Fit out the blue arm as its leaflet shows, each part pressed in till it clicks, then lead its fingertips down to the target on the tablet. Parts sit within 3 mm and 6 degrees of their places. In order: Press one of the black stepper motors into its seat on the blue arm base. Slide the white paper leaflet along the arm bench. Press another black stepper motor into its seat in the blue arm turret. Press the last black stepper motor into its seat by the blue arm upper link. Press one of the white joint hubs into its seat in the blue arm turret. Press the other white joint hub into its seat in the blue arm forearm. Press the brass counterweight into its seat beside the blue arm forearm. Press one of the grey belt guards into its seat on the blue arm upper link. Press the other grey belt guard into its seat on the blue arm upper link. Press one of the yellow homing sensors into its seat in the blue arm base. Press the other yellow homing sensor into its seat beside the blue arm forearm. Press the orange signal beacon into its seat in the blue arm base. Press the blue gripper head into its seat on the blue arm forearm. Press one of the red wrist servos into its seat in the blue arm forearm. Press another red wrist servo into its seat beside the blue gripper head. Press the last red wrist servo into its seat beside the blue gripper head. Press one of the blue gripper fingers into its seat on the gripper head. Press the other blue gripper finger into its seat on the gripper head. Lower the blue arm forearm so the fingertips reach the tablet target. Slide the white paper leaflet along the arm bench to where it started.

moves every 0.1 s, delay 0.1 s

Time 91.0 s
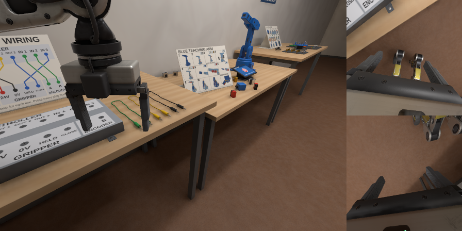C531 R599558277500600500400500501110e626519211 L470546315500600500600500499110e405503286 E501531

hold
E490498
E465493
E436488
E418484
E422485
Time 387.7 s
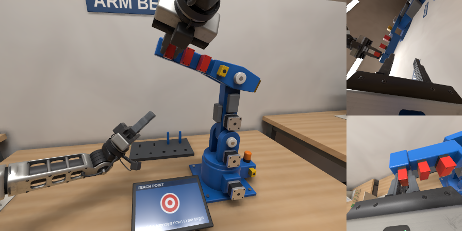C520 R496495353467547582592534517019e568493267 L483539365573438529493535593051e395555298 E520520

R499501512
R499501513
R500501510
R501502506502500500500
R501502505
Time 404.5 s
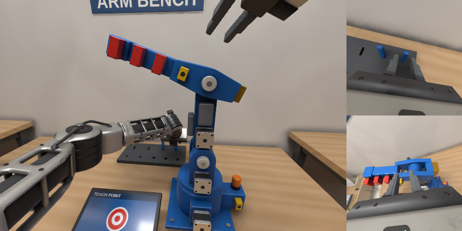C520 R520488330473550582593535509026e591488250 L502593414507570571600500491031e450544323 E520520

L502524514
L501518510
L500510506
hold
hold
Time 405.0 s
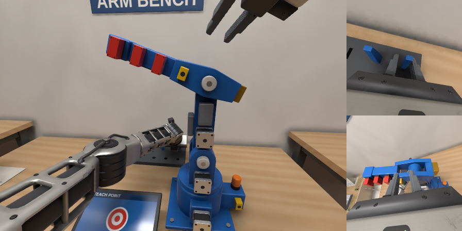C520 R520488330473550582593535509026e591488250 L502603420506571571600500491031e463551320 E520520

L500499500500499500469
hold
hold
hold
hold
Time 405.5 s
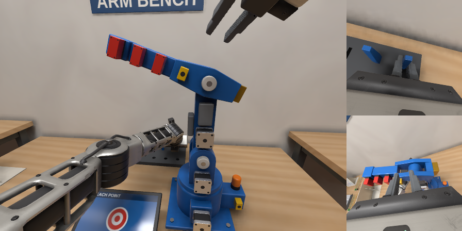C520 R520488330473550582593535509026e591488250 L502603420505571571600500492011e464552320 E520520

L500498500
L500496500
L500494500
L500493500
L500492500
L500492500
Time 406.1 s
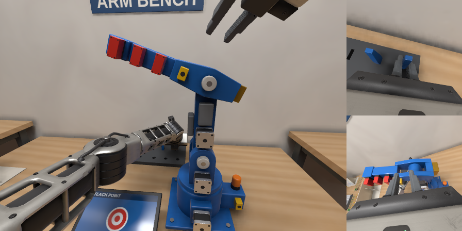C520 R520488330473550582593535509026e591488250 L502601420505571571600500492011e463550321 E520520

L500495500
L500498500
hold
hold
L500490500501501500500
L499480500502501499500
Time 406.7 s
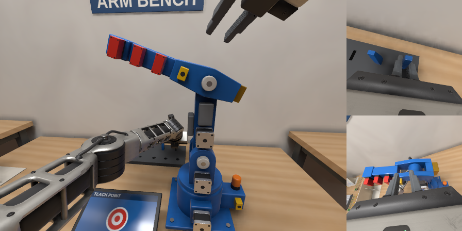C520 R520488330473550582593535509026e591488250 L502599420505571571600500492011e462549321 E520520

L496472499504500497500
L494469497507501495500e465483505
L489461495511502493500
L485454492515504490500
L480448487518508486500
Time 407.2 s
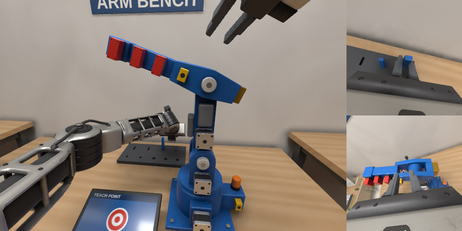C520 R520489330473550582593535509026e591489250 L500584419511562578599494490011e446543323 E520520

L477442481521511484500
L475439477522514483500e431499476
L475440474521517483500
L474442471518519484500
L474442468517521485500
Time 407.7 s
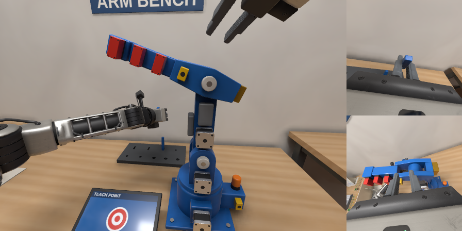C520 R520488330473550582593535509026e591488250 L488554409541523588590475464011e411540313 E520520

L474443466516522485500
L474444465515523486500
L473444463514524487500
L473445462513525488500
L472447460513526489500
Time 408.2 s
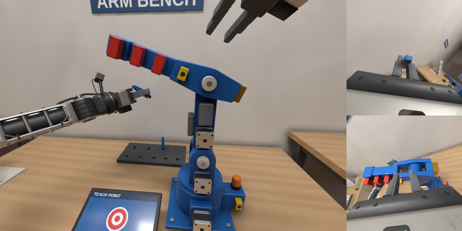C520 R520488330473550582593535509026e591488250 L474524390574486566560470426011e391537296 E520520

L472448459513526490500
L472448457514527491500
L473449456515527493500
L477454458514525494500
L484461463513521495500
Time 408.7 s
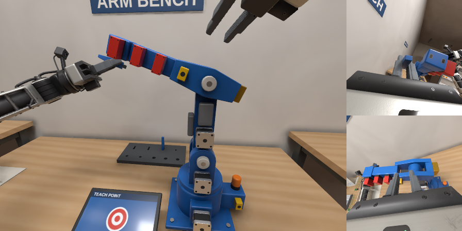C520 R520488330473550582593535509026e591488250 L460497368591462519514485402011e387534291 E520520

L495474473511514497500
L505486483507508498500
L506494492504503499500
L503498497
hold
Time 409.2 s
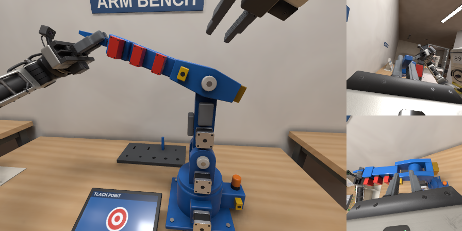C520 R520488330473550582593535509026e591488250 L458485355590457492491500400011e389532294 E520520

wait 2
L502500501
L504501501499500500500
L506502501
L505502500
L505502499
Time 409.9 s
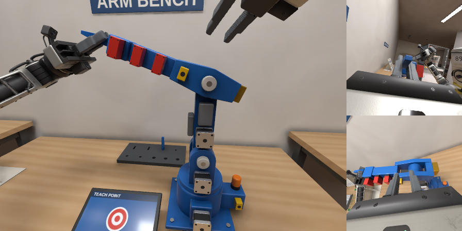C520 R520488330473550582593535509026e591488250 L459485355590457492491500400011e390532294 E520520

L505502499
L505502500
L505502500
L505501500
hold
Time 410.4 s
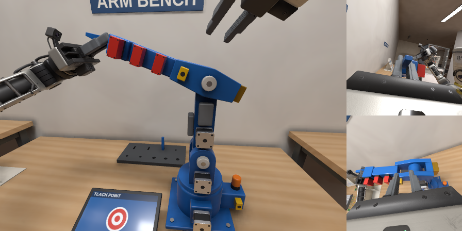C520 R520488330473550582593535509026e591488250 L462486355590457492491500400011e390532294 E520520

hold
hold
L504502499
L508503499
L511504499
L512504498500501501500
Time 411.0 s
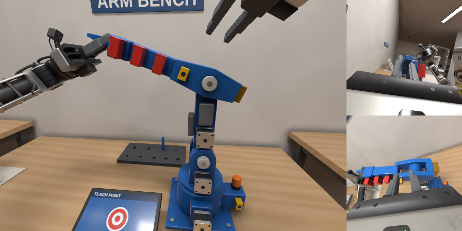C520 R520488330473550582593535509026e591488250 L463487355590457493492500400011e390533294 E520520

L509502498
L505501499
hold
L504501499
hold
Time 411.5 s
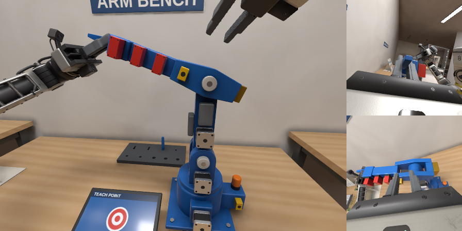C520 R520488330473550582593535509026e591488250 L463487355590457492491500400011e390533294 E520520

hold
L501500500
L498499500
hold
L498499500
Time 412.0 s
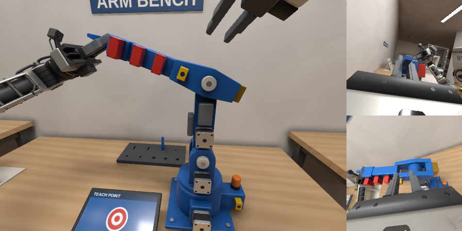C520 R520488330473550582593535509026e591488250 L462487355590457492491499400011e390533294 E520520

hold
hold
L498499500500500500510
L498499500500500500508
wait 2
L496501501
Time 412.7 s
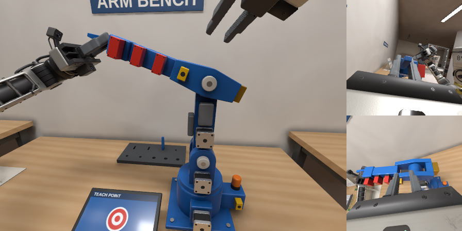C520 R520488330473550582593535509026e591488250 L462486354590457492491500400019e390533294 E520520

L488504501
L481506502
L478507502
L477508502
L477509503
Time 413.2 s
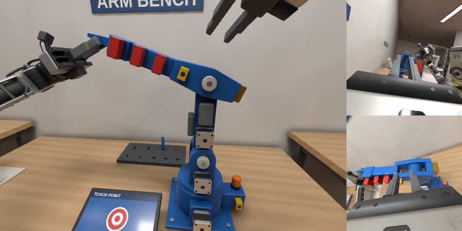C520 R520488330473550582593535509026e591488250 L454489355590457492491500400019e389533293 E520520

L481512503503499503500
L489517502507499509500
L498525502511499516500
L505533504516498521500
L509539507520498524500
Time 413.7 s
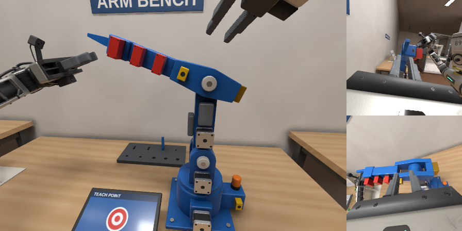C520 R520488330473550582593535509026e591488250 L447499357596474489492510401019e389534293 E520520

L511542509522499525500
L512543511523500525503
L512543512524500525500
L512543514525501524500e508491507
L512543517525502523500
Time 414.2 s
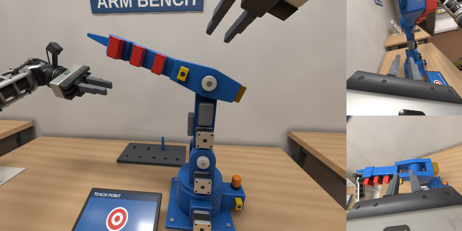C520 R520488330473550582593535509026e591488250 L453521362597523490480545413022e394531299 E520520

L513542519525502523500
L513542520525503522500
L513541522526504522503
L514541524526504522500
L515539526525505522500
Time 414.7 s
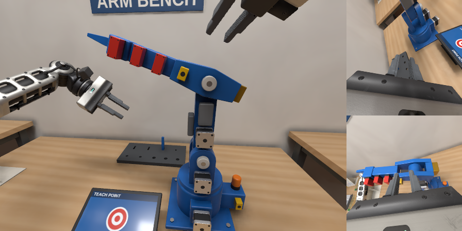C520 R520488330473550582593535509026e591488250 L460544373578562505452566442025e398528302 E520520

L515538527525505522500
L516538529525505523500
L517537530525506523500
L519536531524506523504e520497514
L520536533524506523500e524496515
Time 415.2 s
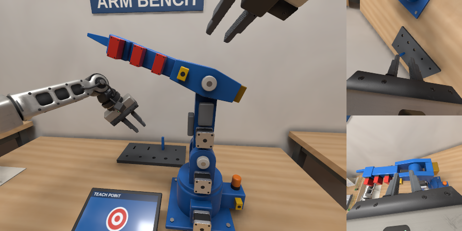C520 R520488330473550582593535509026e591488250 L469564388550581532421557479025e405528308 E520520

L521536534523506524503
L523536535522506525500
L524534535521505524500
L523532534519505522500
L519527528515503519500
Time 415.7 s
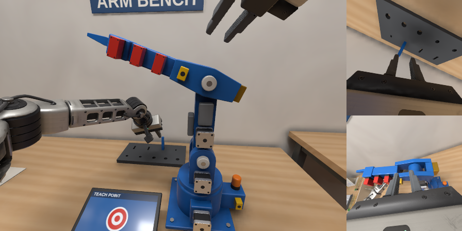C520 R520488330473550582593535509026e591488250 L481582406519578560402519506030e422528317 E520520

L513520521511502514500
L507511513507501508500
L502505506
hold
hold
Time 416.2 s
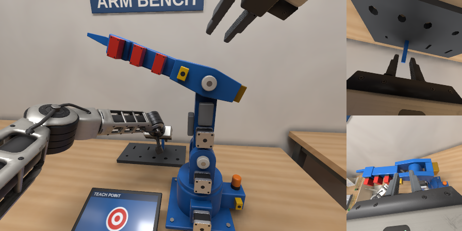C520 R520488330473550582593535509026e591488250 L486590414508571570401500511030e437532322 E520520

hold
L500507503500499500500
L500515507
L501524512
L501527515
L502525514
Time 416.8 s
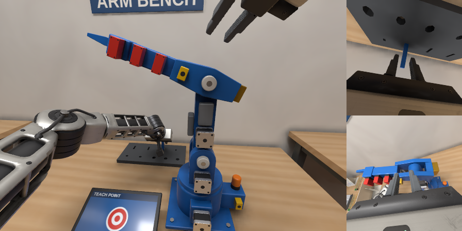C520 R520488330473550582593535509026e591488250 L486595417507571570401500510030e441536322 E520520

L501518510
L501509505
L500503502
hold
L499500500501499500470
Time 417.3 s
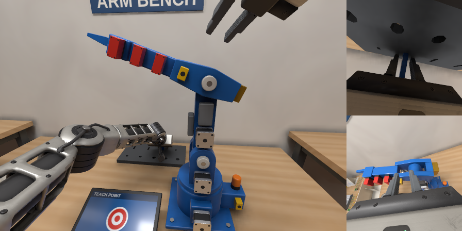C520 R520488330473550582593535509026e591488250 L486603422507571570401500510030e448544323 E520520

hold
L500500500500500500500
hold
L500499500
L500498500
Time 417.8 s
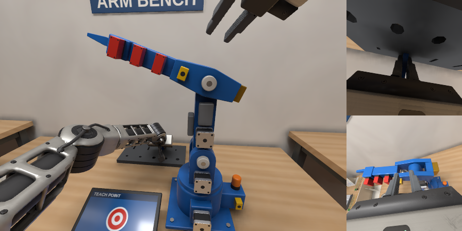C520 R520488330473550582593535509026e591488250 L486604422507571570400500510011e448544323 E520520

L500496500
L500494500
L500493500
L500492500
L500492500
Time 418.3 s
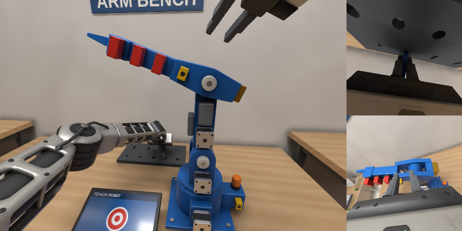C520 R520488330473550582593535509026e591488250 L486601422507571570400500510011e448543323 E520520

L500494500
hold
hold
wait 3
L500501500
hold
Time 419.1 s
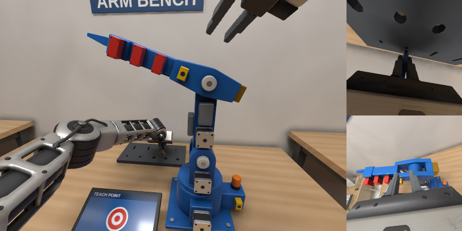C520 R520488330473550582593535509026e591488250 L486599422507571570400500510011e447541323 E520520

hold
hold
L499491498500501500500
L498482495500503499500
L493476488499507497500
L489475480498510496500e457478494
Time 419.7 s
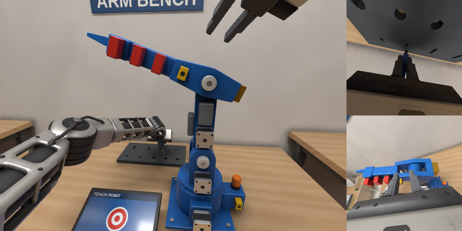C520 R520488330473550582593535509026e591488250 L486595421509571570401501512011e444539323 E520520

L483470469497515494500e442476486
L480466459496518491500e433483478
L477463454496520488500
L477462451497521487500
L478460451499522485500
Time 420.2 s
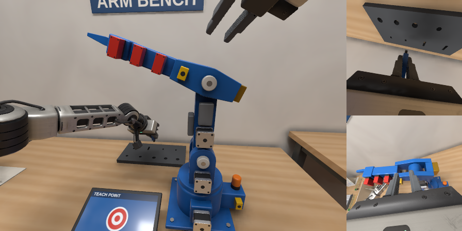C520 R520488330473550582593535509026e591488250 L477579403536571561408514537011e413530314 E520520

L479459451500522483500
L480456453502521481500
L480453454504520479500
L481449455506519477500
L482446457507519476500
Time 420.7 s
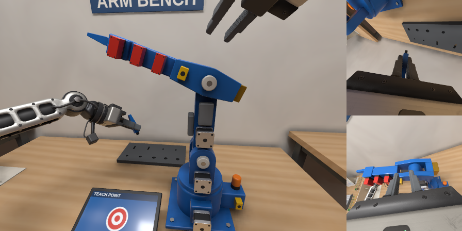C520 R520488330473550582593535509026e591488250 L466557378575552542436537567011e389536293 E520520

L483443460510518474500
L484439462512517472500
L486436465515516472500
L488434469517515472500
L491433474519513472500
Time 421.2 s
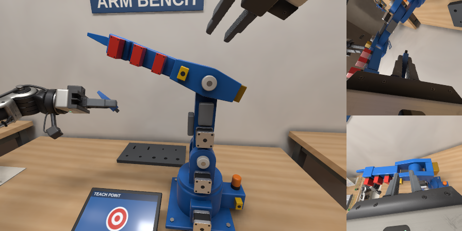C520 R520488330473550582593535509026e591488250 L457527357598505519480541589011e380538279 E520520

L493432478520511473500
L498435485520508478500
L503442491518504483500e511493518
L506456497514502489500e511491517
L506471500510500493500
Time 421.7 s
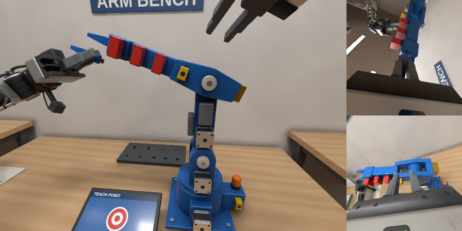C520 R520488330473550582593535509026e591488250 L455493347592462496508510599011e383537284 E520520

L503486501
L501495501
hold
hold
hold
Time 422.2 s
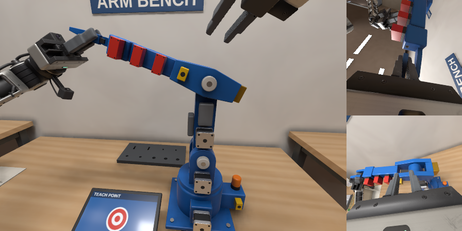C520 R520488330473550582593535509026e591488250 L457485347590457492509500600011e385535288 E520520

L502502500
L504503500
L505503500
L505503500
L505502500
L506502500
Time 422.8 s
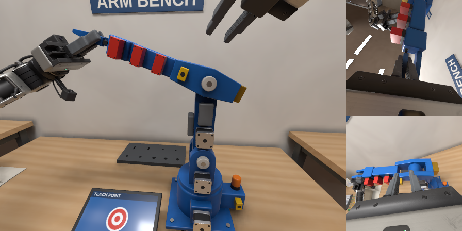C520 R520488330473550582593535509026e591488250 L459486347590457492509500600011e385535288 E520520

L506502500
L505502499
L504501499
L502501500
hold
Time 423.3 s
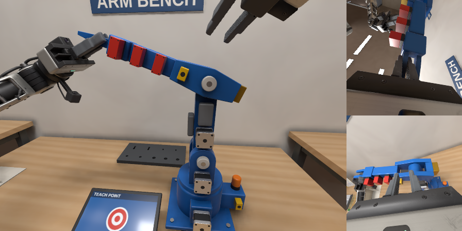C520 R520488330473550582593535509026e591488250 L461487346590457492509500600011e385536288 E520520

hold
L505502500
L509503500
L512504500
L513504500
L509503500500501502500
